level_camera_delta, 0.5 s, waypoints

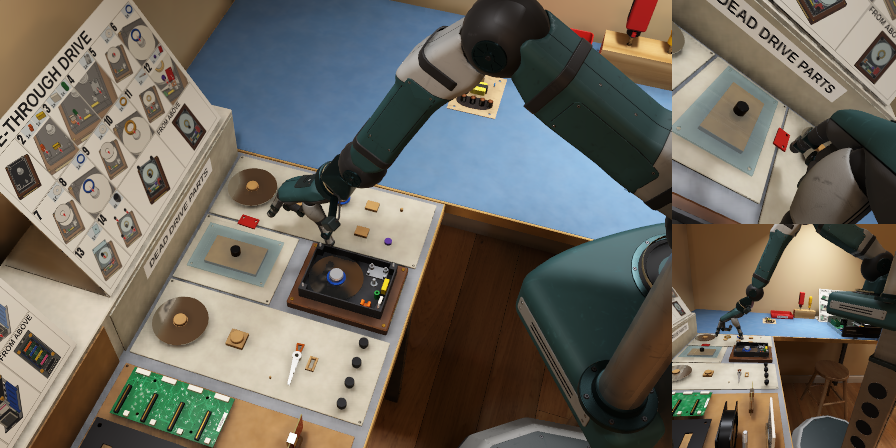R -62 1083 847, 1 100 -2, -86 2 51, 73, tips 15 -12 123, 15 110 122, 6 43 74. Base. Camera 1145, 0 79 62, 100 0 0

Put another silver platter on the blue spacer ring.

R409516629499513502498t500500500i500495502m500500500 B500500500
